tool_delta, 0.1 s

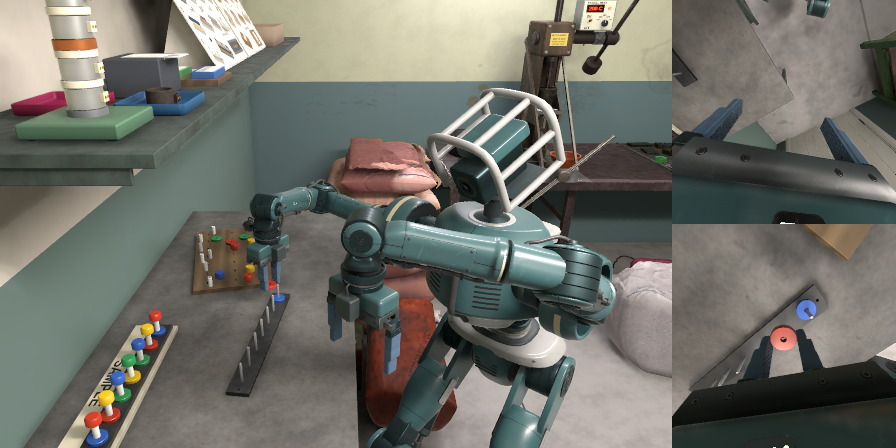R -172 661 1156, -1 100 2, 57 -1 82, 34. L 40 520 691, 0 100 0, 70 0 -72, 110. Base. Camera 752, 0 40 92, 100 0 0

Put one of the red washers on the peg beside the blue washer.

R489494508500499500495 L500500500 B500500500
